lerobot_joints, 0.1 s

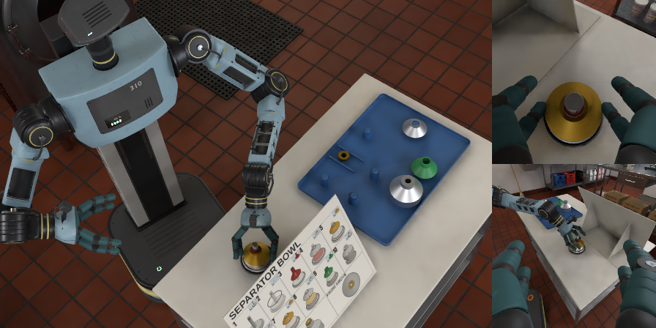R joints 10 37 22 127 -77 88 -123, 411 -197 343, 33 87 -37, 94 -34 3, 112, tips 19 -66 131, 19 66 131, -19 66 131, -19 -66 131. L joints 29 41 -49 103 41 -46 99, 553 97 64, 57 -46 -68, -62 -78 0, 86, tips 19 51 131, 19 -51 131, -19 -43 132, -19 43 132. Torso joints 675. Base. Camera 1246 -214 1627, -51 24 -83, 54 84 -9
{"right_j1.pos": 10.2, "right_j2.pos": 37.4, "right_j3.pos": 21.6, "right_j4.pos": 127.5, "right_j5.pos": -77.3, "right_j6.pos": 88.4, "right_j7.pos": -123.2, "right_grip.pos": 100, "right_thumb_x.pos": 18.6, "right_thumb_y.pos": -65.8, "right_thumb_z.pos": 131.2, "right_index_x.pos": 18.6, "right_index_y.pos": 65.7, "right_index_z.pos": 131.2, "right_middle_x.pos": -18.6, "right_middle_y.pos": 65.7, "right_middle_z.pos": 131.2, "right_ring_x.pos": -18.6, "right_ring_y.pos": -65.7, "right_ring_z.pos": 131.2, "left_j1.pos": 29.3, "left_j2.pos": 40.7, "left_j3.pos": -48.9, "left_j4.pos": 103.4, "left_j5.pos": 41.4, "left_j6.pos": -45.9, "left_j7.pos": 99.1, "left_grip.pos": 77, "left_thumb_x.pos": 18.6, "left_thumb_y.pos": 51.3, "left_thumb_z.pos": 131.1, "left_index_x.pos": 18.6, "left_index_y.pos": -50.7, "left_index_z.pos": 131.1, "left_middle_x.pos": -18.6, "left_middle_y.pos": -43.2, "left_middle_z.pos": 131.8, "left_ring_x.pos": -18.6, "left_ring_y.pos": 43.3, "left_ring_z.pos": 131.8, "t1.pos": 674.6, "forward.pos": 0.0, "left.pos": 0.0, "turn_left.pos": 0.0}

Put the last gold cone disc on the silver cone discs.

{"right_j1.pos": 10.2, "right_j2.pos": 37.4, "right_j3.pos": 21.6, "right_j4.pos": 127.5, "right_j5.pos": -77.2, "right_j6.pos": 88.4, "right_j7.pos": -123.2, "right_grip.pos": 100, "right_thumb_x.pos": 18.6, "right_thumb_y.pos": -65.8, "right_thumb_z.pos": 131.2, "right_index_x.pos": 18.6, "right_index_y.pos": 65.7, "right_index_z.pos": 131.2, "right_middle_x.pos": -18.6, "right_middle_y.pos": 65.7, "right_middle_z.pos": 131.2, "right_ring_x.pos": -18.6, "right_ring_y.pos": -65.7, "right_ring_z.pos": 131.2, "left_j1.pos": 28.7, "left_j2.pos": 40.3, "left_j3.pos": -49.2, "left_j4.pos": 102.3, "left_j5.pos": 40.9, "left_j6.pos": -44.9, "left_j7.pos": 98.8, "left_grip.pos": 77, "left_thumb_x.pos": 18.6, "left_thumb_y.pos": 51.0, "left_thumb_z.pos": 130.3, "left_index_x.pos": 18.6, "left_index_y.pos": -51.0, "left_index_z.pos": 131.0, "left_middle_x.pos": -18.6, "left_middle_y.pos": -35.5, "left_middle_z.pos": 131.8, "left_ring_x.pos": -18.6, "left_ring_y.pos": 35.4, "left_ring_z.pos": 131.8, "t1.pos": 674.6, "forward.pos": 0.0, "left.pos": -0.2, "turn_left.pos": 0.0}
